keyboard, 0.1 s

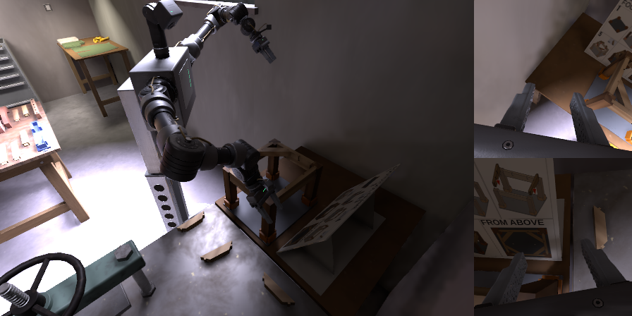R 111 720 556, 50 78 -36, -59 1 -81, 69. L 175 395 1337, 62 73 -29, -43 0 -90, 45. Base. Camera 1801, -3 63 78, 100 4 0

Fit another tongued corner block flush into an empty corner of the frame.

R> a5 f16 s17 e1
